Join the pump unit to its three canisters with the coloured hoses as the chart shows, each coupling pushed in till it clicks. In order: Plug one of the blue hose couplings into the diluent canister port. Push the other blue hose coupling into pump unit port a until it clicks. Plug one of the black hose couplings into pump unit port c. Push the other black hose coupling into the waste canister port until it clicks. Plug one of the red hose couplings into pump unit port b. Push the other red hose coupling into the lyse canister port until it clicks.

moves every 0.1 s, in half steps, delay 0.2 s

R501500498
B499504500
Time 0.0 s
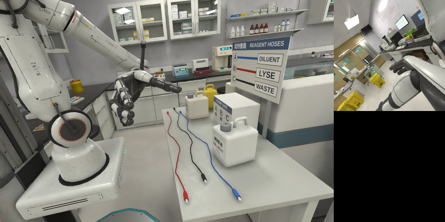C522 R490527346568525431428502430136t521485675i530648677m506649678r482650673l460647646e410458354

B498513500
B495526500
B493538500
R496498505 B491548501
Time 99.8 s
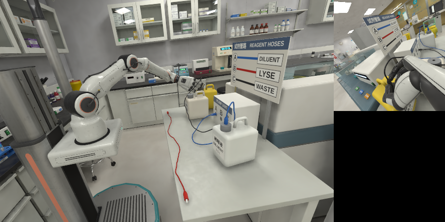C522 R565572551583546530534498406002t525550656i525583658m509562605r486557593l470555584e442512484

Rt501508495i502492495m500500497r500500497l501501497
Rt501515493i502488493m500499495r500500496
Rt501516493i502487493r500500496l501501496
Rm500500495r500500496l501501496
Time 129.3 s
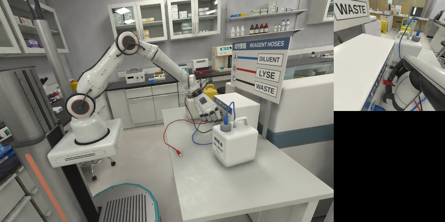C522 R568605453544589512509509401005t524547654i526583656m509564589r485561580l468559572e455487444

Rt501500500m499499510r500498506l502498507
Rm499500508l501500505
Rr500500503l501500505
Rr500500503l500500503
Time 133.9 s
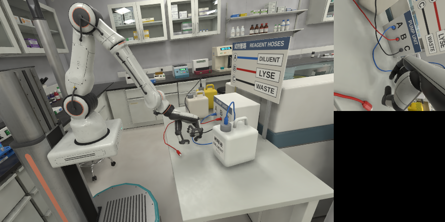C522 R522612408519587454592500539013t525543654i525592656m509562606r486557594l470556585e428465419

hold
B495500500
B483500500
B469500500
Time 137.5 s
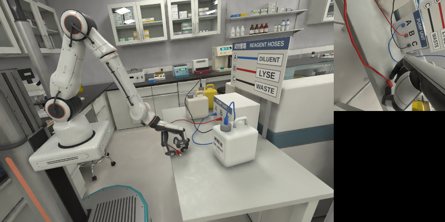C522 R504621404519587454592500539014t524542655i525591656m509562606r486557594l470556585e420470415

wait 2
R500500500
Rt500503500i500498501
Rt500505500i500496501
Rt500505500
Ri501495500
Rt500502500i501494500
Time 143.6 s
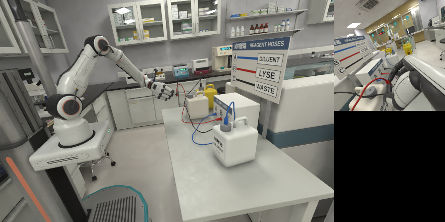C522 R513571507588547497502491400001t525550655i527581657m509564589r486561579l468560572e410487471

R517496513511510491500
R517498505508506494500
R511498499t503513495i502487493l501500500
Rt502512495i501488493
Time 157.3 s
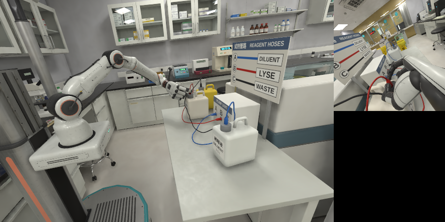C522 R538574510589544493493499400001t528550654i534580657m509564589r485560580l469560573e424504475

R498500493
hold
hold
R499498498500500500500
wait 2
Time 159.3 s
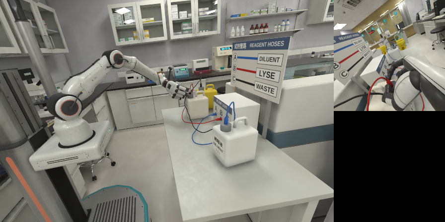C522 R538574510589544493493499400005t527547654i534583658m509564589r486560580l467560572e424504475

Rt499500499i494502499m499500509r500499505l501499503
R494496498t499501500i496501500m499499508r500500503l502497505
R478488496t500501500r500500503l502498504
R459476492t500499500i499502500m500499503
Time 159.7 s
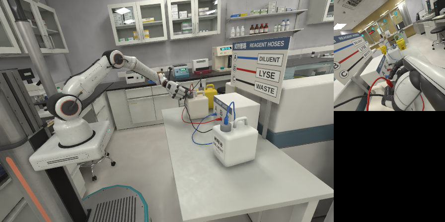C522 R538574510589544493493499400013t525542654i527590657m509562600r486557588l469557578e423503475

R443456487t500497500i499503500r500500503l501500503
R437440481500500500500m500500501r500500503
R441428474t499494500i498505500l500501502
R449424468t499498500i499501500
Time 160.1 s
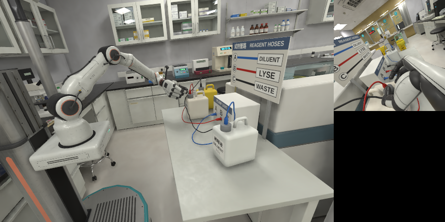C522 R526566508590544494494500400016t524540655i525593657m509561605r486557593l470555583e416492471

R455420464t499494500i499506500
R459420461t500499500i500501500
R462418459t499494502i499506502
R463422462t500499500i500501500
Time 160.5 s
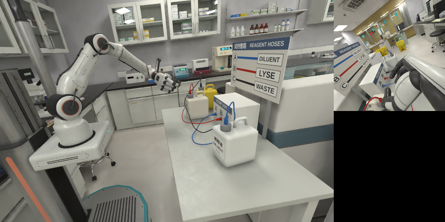C522 R517552502589544495494500400023t523536655i524598657m509562605r486557594l470555584e407478461

R466432467t499494505i499506505
R470444474t499497504i500502500
R478462483t497494509i498507509
R485474487t498494511i499502509
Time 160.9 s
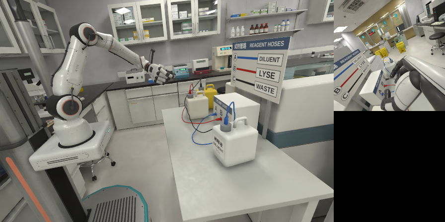C522 R509537494589545495494500400030t523531658i523602660m508562605r486557594l470555584e400470452

R492484491t497496509
Rt500497505i500502505
Rt499498502
Rt501500500
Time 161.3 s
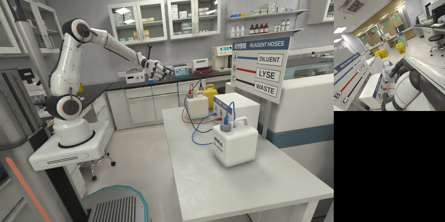C522 R507532492589545494493500400038t520524670i522606670m508562605r486557594l470555584e398468450

Rt501502499
Rt502500500
Rt501499500
R499498496
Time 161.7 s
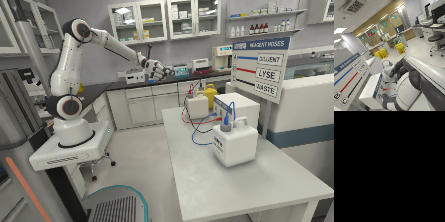C522 R507532492589544493493499400039t521525670i521609671m508562605r486557594l470555584e398469450

hold
hold
hold
hold
hold
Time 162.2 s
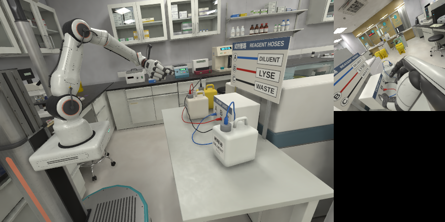C522 R507532492589544493493499400040t522524670i521609671m508562605r486557594l470555584e398468450

hold
hold
hold
hold
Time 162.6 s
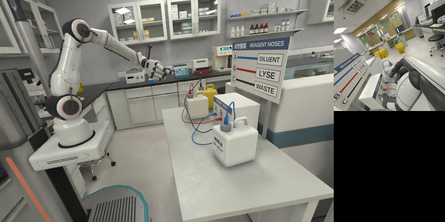C522 R507532492589544493493499400040t522524670i521609671m508562605r486557594l470555584e398468450

hold
hold
hold
hold
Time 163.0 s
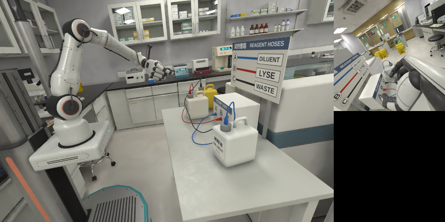C522 R507532492589544493493499400040t522524670i521609671m508562605r486557594l470555584e398468450

done
